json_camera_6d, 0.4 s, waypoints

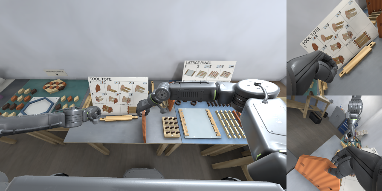R 0 110 594, 2 65 76, -100 5 -2, 9, tips 13 28 104, 19 50 105, 5 49 105, -8 33 49, -17 32 46. L -269 128 622, 2 63 77, -3 77 -63, 0, tips 15 -43 96, 18 -49 102, 5 -45 99, -8 -34 49, -18 -32 46. Base. Camera 741, 0 -63 -78
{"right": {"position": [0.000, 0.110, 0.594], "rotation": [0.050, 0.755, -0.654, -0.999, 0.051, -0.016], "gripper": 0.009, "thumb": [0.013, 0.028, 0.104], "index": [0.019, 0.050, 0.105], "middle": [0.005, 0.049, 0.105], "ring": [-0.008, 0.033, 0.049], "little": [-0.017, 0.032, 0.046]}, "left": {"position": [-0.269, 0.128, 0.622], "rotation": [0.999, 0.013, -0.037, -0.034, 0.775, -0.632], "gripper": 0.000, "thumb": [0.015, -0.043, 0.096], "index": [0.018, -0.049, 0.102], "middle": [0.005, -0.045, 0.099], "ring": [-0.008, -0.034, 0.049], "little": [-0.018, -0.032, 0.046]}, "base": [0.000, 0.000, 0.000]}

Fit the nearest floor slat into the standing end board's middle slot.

{"right": {"position": [0.001, 0.111, 0.595], "rotation": [0.049, 0.755, -0.654, -0.999, 0.051, -0.016], "gripper": 0.000, "thumb": [0.014, 0.049, 0.096], "index": [0.018, 0.041, 0.101], "middle": [0.004, 0.038, 0.100], "ring": [-0.008, 0.033, 0.049], "little": [-0.017, 0.032, 0.046]}, "left": {"position": [-0.157, 0.219, 0.731], "rotation": [0.999, -0.011, -0.040, -0.017, 0.778, -0.628], "gripper": 0.000, "thumb": [0.016, -0.049, 0.092], "index": [0.018, -0.044, 0.100], "middle": [0.004, -0.043, 0.098], "ring": [-0.008, -0.034, 0.049], "little": [-0.017, -0.032, 0.045]}, "base": [0.000, 0.000, 0.000]}
